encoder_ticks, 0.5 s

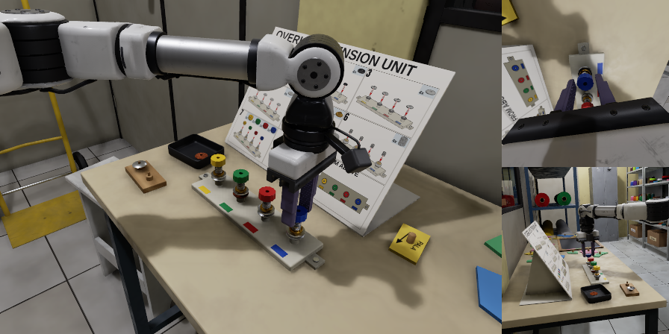R joints -38 86 90 89 94 90 -152, 799 -68 77, 0 0 -100, -98 -19 0, 37. Torso joints 604. Camera 478 -342 417, 54 65 -54, 78 -62 3
1621,3027,3067,3057,3115,3075,316,37,604

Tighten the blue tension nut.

1621,3027,3061,3058,3116,3081,234,21,602
